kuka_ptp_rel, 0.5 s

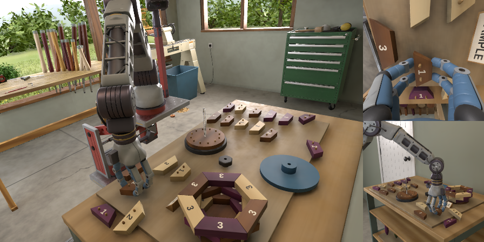R joints 47 42 87 0 51 -46, 723 -457 43, -1 0 -100, 100 -1 -1, 31, tips 18 -24 146, 18 23 146, -18 24 146, -18 -24 146. Torso joints 382. Base. Camera 1175 -736 472, -61 67 -43, 76 64 -8

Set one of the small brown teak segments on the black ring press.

PTP_REL {A1 -6.63, A2 -7.53, A3 6.93, A4 0.29, A5 1.18, A6 -29.78}
GRIP(16.4)
